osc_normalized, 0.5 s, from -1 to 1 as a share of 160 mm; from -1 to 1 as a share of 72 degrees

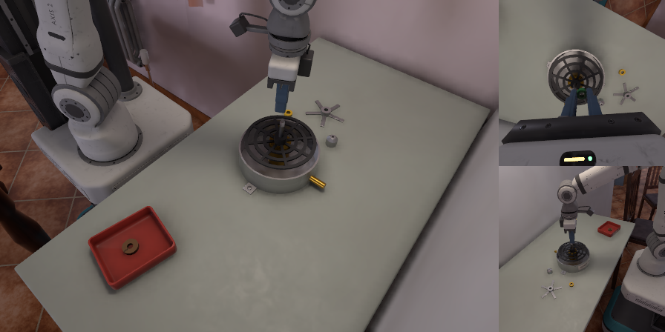R 434 220 165, 0 0 -100, -48 88 0, 18. Camera 719 -205 604, -40 47 -79, 75 66 1

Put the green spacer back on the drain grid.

[0.075, -0.065, -0.107, 0.000, 0.000, 0.000, 0.86]
